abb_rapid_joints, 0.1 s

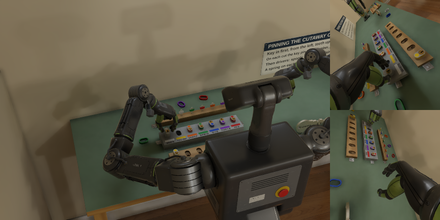R joints 115 78 -105 100 117 -67 -35, 448 -344 954, 0 0 -100, 58 81 0, 50, tips 15 14 124, 24 79 125, 6 79 125, -10 40 66, -22 39 59. L joints 60 36 -43 88 91 -92 -49, 489 149 870, -1 1 -100, 3 100 1, 25, tips 15 -27 124, 24 -67 125, 6 -67 126, -10 -40 61, -22 -39 55. Torso joints 317. Base. Camera -745 488 1998, 75 -20 -63, -29 -96 -4
T_ROB_R: MoveAbsJ [115.0,77.7,-105.2,99.6,117.1,-67.2,-35.4], vmax, fine, tool0;
T_ROB_R: g_MoveTo 49.9;
T_ROB_R: Set_thumb [15.1,14.4,124.1];
T_ROB_R: Set_index [23.7,79.3,125.4];
T_ROB_R: Set_middle [6.3,79.4,125.4];
T_ROB_R: Set_ring [-9.9,40.4,66.1];
T_ROB_R: Set_little [-21.7,39.3,59.3];
T_ROB_L: MoveAbsJ [59.6,35.7,-42.5,87.8,91.4,-92.4,-48.6], vmax, fine, tool0;
T_ROB_L: g_MoveTo 25.0;
T_ROB_L: Set_thumb [15.0,-27.2,124.3];
T_ROB_L: Set_index [23.7,-67.2,125.5];
T_ROB_L: Set_middle [6.3,-67.2,125.7];
T_ROB_L: Set_ring [-9.7,-40.0,61.4];
T_ROB_L: Set_little [-21.5,-39.1,55.4];
Set_torso [316.6];
Set_base [0.0,0.0,0.0];

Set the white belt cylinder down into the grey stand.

T_ROB_R: g_MoveTo 50.5;
T_ROB_R: Set_thumb [15.3,14.2,124.5];
T_ROB_R: Set_index [23.6,79.3,125.4];
T_ROB_R: Set_ring [-9.9,40.5,65.6];
T_ROB_R: Set_little [-21.6,39.3,59.3];
T_ROB_L: MoveAbsJ [60.7,35.7,-42.1,88.3,91.7,-93.1,-47.0], vmax, fine, tool0;
T_ROB_L: g_MoveTo 25.1;
T_ROB_L: Set_thumb [15.2,-27.0,124.3];
T_ROB_L: Set_index [23.7,-67.3,125.5];
T_ROB_L: Set_middle [6.3,-67.3,125.7];
T_ROB_L: Set_ring [-10.3,-40.7,63.8];
T_ROB_L: Set_little [-21.2,-39.8,57.5];
Set_base [0.1,0.0,0.0];
